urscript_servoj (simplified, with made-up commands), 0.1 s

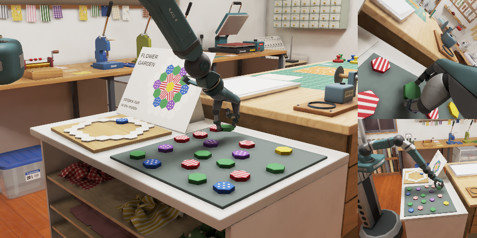R joints -8 70 75 -5 4, 738 112 56, 3 5 -100, 100 8 4, 25, tips 15 18 124, 15 72 126, 7 44 67. Torso joints 748. Base. Camera 137 -961 399, 36 90 -25, 92 -38 -1
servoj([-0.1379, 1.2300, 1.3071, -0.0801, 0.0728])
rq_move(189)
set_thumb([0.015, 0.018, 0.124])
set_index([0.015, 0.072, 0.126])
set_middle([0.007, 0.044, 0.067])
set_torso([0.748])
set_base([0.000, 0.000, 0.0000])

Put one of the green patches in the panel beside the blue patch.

servoj([-0.1704, 1.1530, 1.4767, -0.1728, 0.0710])
rq_move(228)
set_thumb([0.015, 0.025, 0.123])
set_index([0.015, 0.065, 0.124])
set_middle([0.007, 0.044, 0.065])
set_base([0.000, 0.000, -0.0002])
